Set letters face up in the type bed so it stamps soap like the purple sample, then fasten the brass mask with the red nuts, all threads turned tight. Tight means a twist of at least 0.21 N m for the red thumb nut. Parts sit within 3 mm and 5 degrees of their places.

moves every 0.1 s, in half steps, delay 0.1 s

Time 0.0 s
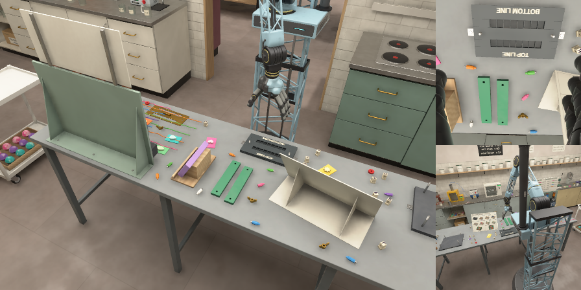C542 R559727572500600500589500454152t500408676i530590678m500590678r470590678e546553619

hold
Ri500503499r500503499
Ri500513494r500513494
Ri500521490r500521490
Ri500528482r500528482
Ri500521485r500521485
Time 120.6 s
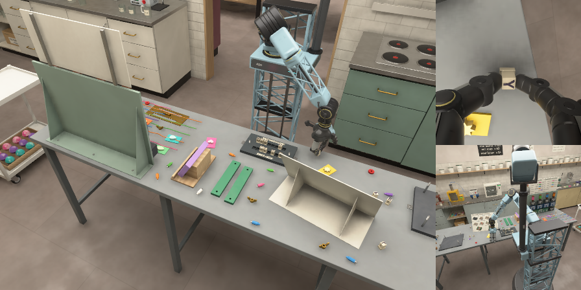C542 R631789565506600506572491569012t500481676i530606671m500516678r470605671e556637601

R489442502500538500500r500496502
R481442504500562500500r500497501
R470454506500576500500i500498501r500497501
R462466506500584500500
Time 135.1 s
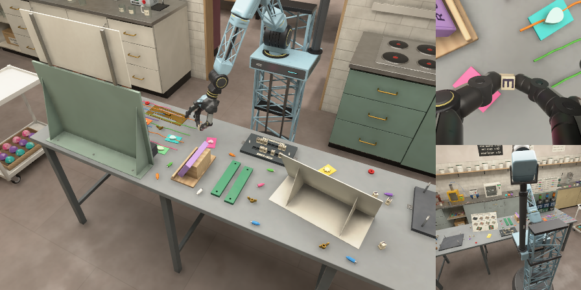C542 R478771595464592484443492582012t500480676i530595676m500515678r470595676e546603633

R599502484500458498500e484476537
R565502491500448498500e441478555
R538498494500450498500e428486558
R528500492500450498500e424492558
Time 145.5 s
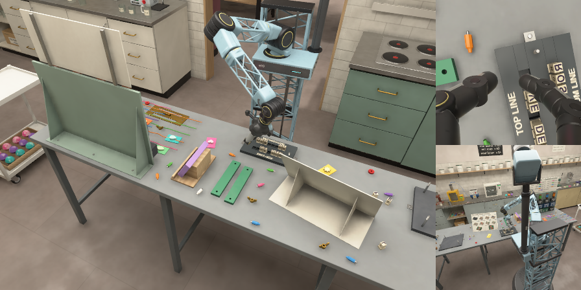C542 R544771565474592530566494575026t500474676i530622660m500524678r470624657e501651627

B500500556
B500500562
R502500500 B500500567
B500500571
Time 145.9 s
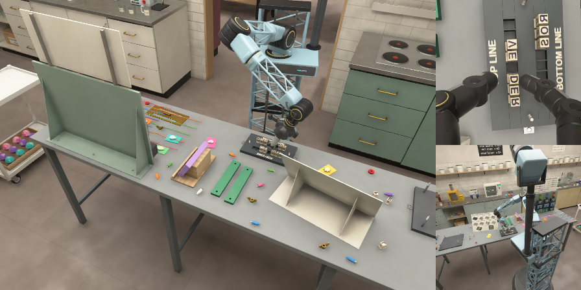C542 R573771559469592525552494585026t500474676i530622660m500524678r470624657e518651613

B500500574
B500500576
B500500578
B500500580
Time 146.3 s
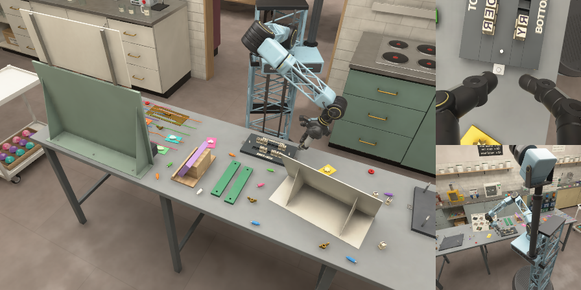C542 R609771559464592518532494594026t500474676i530622660m500524678r470624657e544651599

B500500581
B500500580
B500500579
B500500578
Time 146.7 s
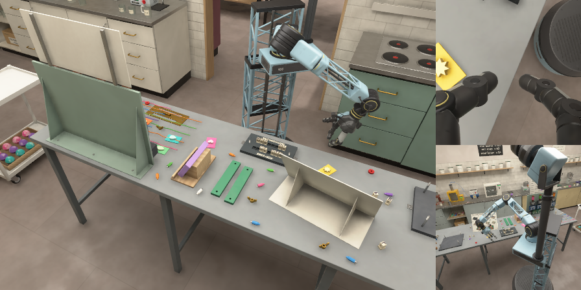C542 R647771567461592509509494599026t500474676i530622660m500524678r470624657e574651591

B500500576
B500500573
B500500570
B500500566
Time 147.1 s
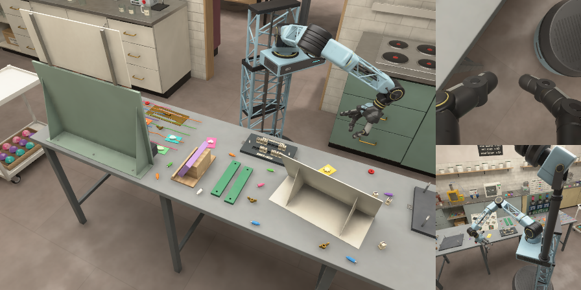C542 R680771584460592500486494599026t500474676i530622660m500524678r470624657e604651591

B500500561
B500500556
B500500550
R498500500 B500500544
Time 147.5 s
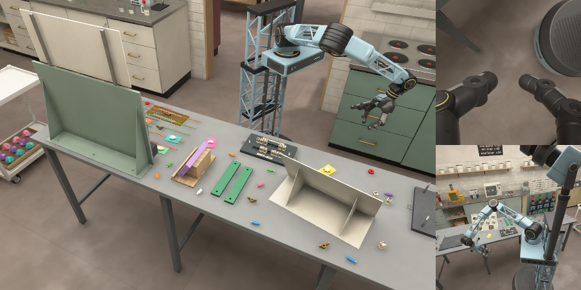C542 R703771602460592492469495595026t500474676i530622660m500524678r470624657e628651595

B500500538
B500500531
B500500524
R498500498 B500500517
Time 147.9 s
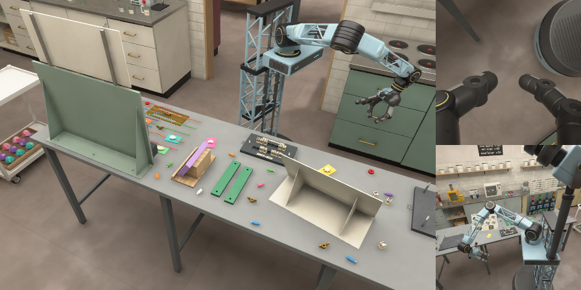C542 R715771614462592488459495591026t500474676i530622660m500524678r470624657e642651600

B500500509
hold
hold
hold
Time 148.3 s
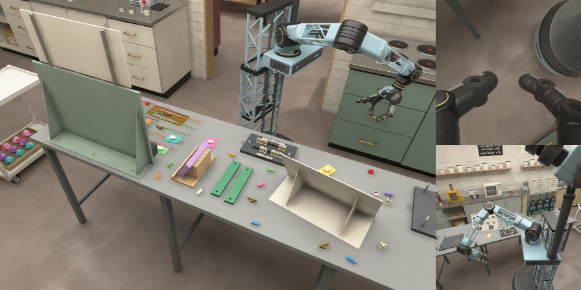C542 R718771617462592487457495590026t500474676i530622660m500524678r470624657e646651602

B505500500
B515500501
B526500502
B537500503
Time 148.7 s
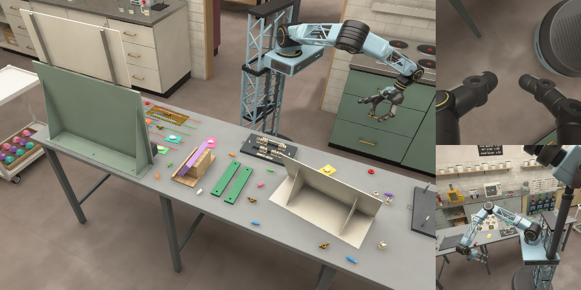C542 R721771614462592487457495590026t500474676i530622660m500524678r470624657e648651600

B546500504
B554500505
B560500505
B565500506
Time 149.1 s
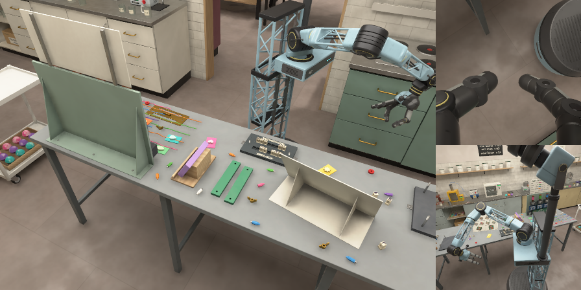C542 R737771602462592487456495589026t500474676i530622660m500524678r470624657e663651588

B567501506
B567501506
B565500504
B560500504
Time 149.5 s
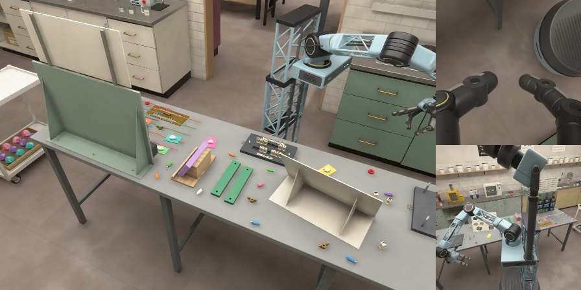C542 R760771585462592486454495589026t500474676i530622660m500524678r470624657e686651570

B554500505
B546500504
B537500503
B527500503
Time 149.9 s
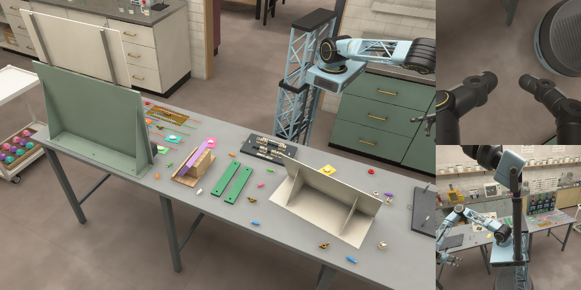C542 R778772571462592486453494588026t500474676i530622660m500524678r470624657e705651555

B515500502
B505500497
B500500484
B499500467
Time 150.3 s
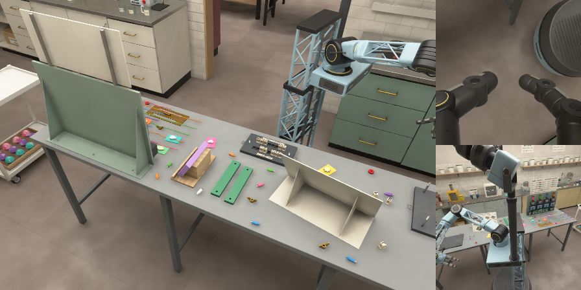C542 R781771568462592486453494588026t500474676i530622660m500524678r470624657e711651550

R499502496 B500500453
R497500495 B500500444
B499500442
B499500448
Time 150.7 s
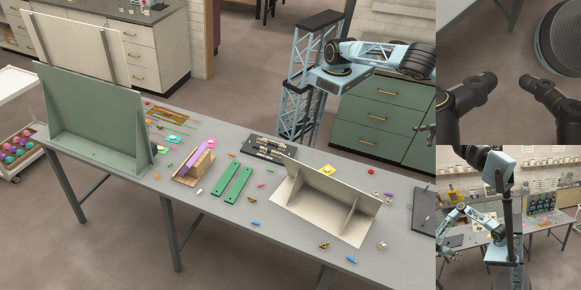C542 R766771550461592491466495594026t500474676i530622660m500524678r470624657e696651543

B500500459
R502500502 B500500475
R502500502
R503498505
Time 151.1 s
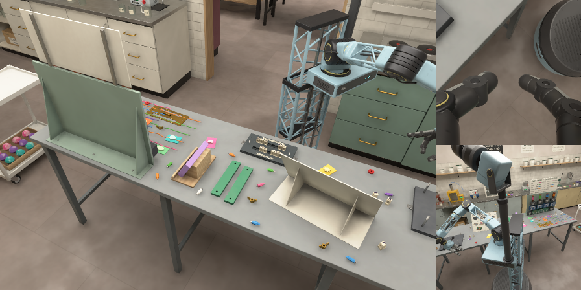C542 R753771539460592496476494597026t500474676i530622660m500524678r470624657e679651539

hold
hold
hold
R500500500
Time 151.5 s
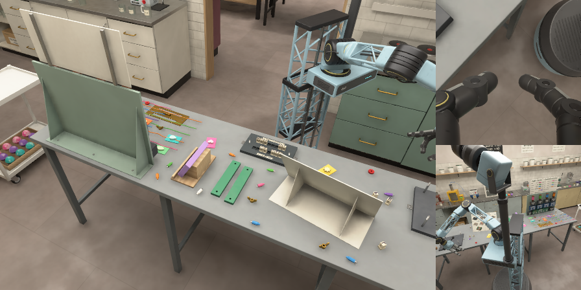C542 R753771539460592495476494597026t500474676i530622660m500524678r470624657e680651539

hold
hold
R500482500
R497466497500502500500
R484454480500512498500
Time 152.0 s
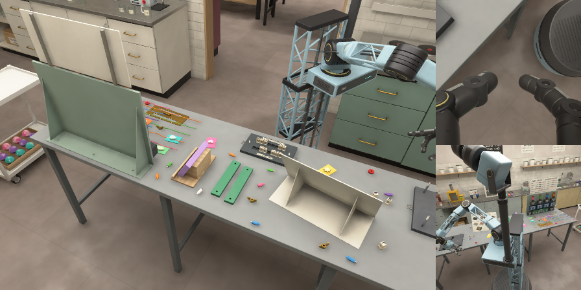C542 R753769539460592495476495597026t500474676i530622660m500524678r470624657e680650539

R468456458501528494500e447480501
R458468440502554490500e426492494
R452484435501576488500e416502492
R452494437499584485500e413502496
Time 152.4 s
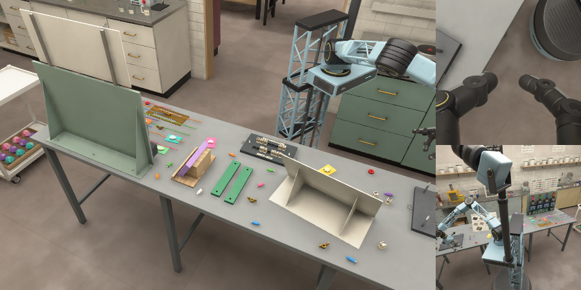C542 R746761530465594507505495600026t500474676i530622660m500524678r470624657e669645540

R452496439497586485500e412496502
R451496441493586486500e415492506
R451500441490586488500
R453502443490584488500
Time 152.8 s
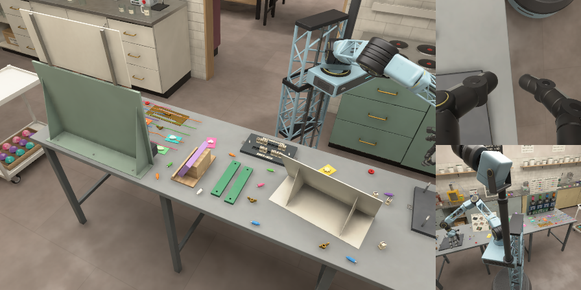C542 R737760517485597520564495577026t500474676i530622660m500524678r470624657e651645540

R453500443488584489500e432474522
R453500443485584493500e441468526
R452502445485586495500e455464527
R454502445484586497500
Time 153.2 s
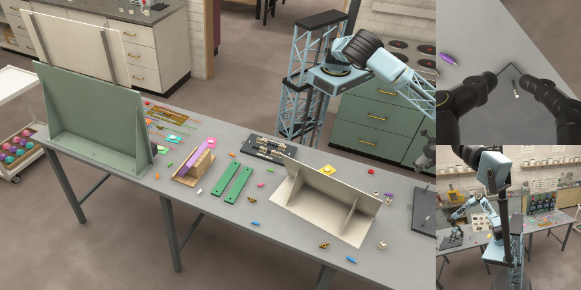C542 R727761504502599515597494524026t500474676i530622660m500524678r470624657e637639545

R454500445484584499500
R458500446484584501500e510448529
R458500446483584505500e525452526
R457502444484584507500
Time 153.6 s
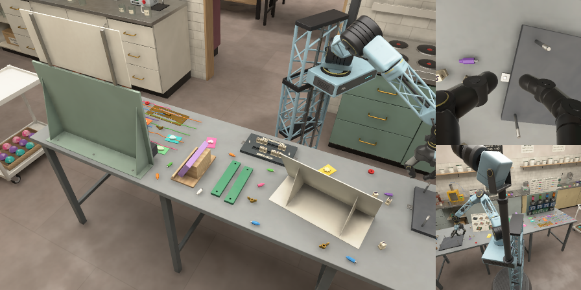C542 R717761492507600500592493461026t500474676i530622660m500524678r470624657e635629551

R459500444486584509500
R461500443487584512500
R461500443489584514500e569486500
R459500442491584514500e567502492
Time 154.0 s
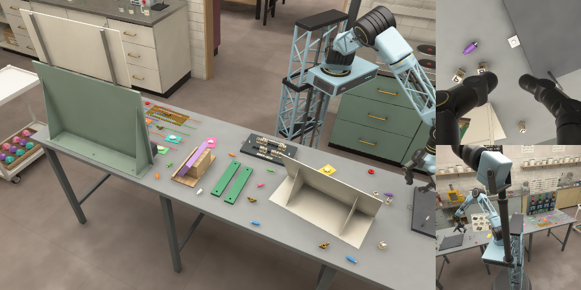C542 R708762480497599489551493415026t500474676i530622660m500524678r470624657e646622554

R458500440494582517500e565518483
R450502426497572516500e551538472
R439504411497558514500e530554463
R427504401498534508500e502562462
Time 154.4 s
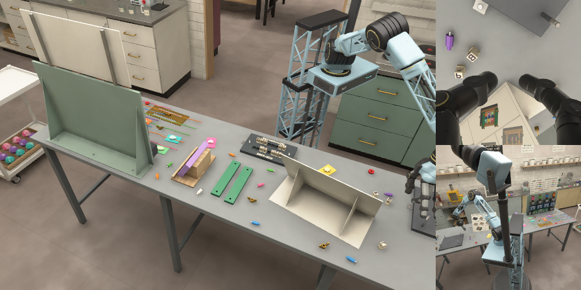C542 R697762465481598493497492400026t500474676i530622660m500524678r470624657e658626550

R424506396e484566462
R422514396e478574461
R423522398e482582461
R436536415e489584465
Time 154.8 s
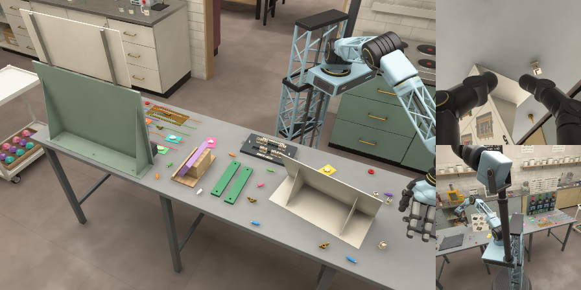C542 R681764443479598495487492401026t500474676i530622660m500524678r470624657e655640542

R454546437e496578469
R475548464
R491540486
R500524498
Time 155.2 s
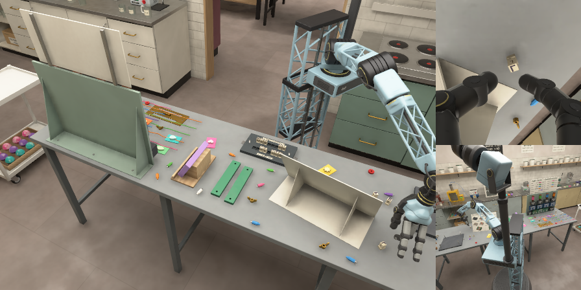C542 R671773431479598495487492401026t500474676i530622660m500524678r470624657e653657535

hold
hold
hold
R486500497500488500500
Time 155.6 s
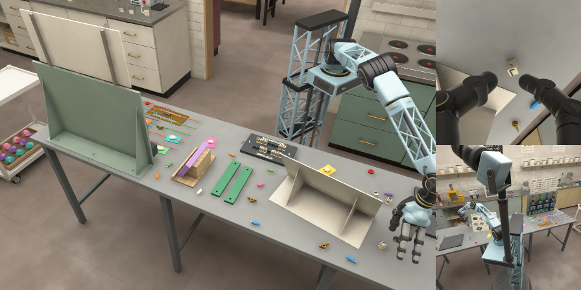C542 R672775431478597494488492401026t500474676i530622660m500524678r470624657e654658535

R473500490500476500500
R464500488500470500500
R468500489500472500500
R481498494500484500500
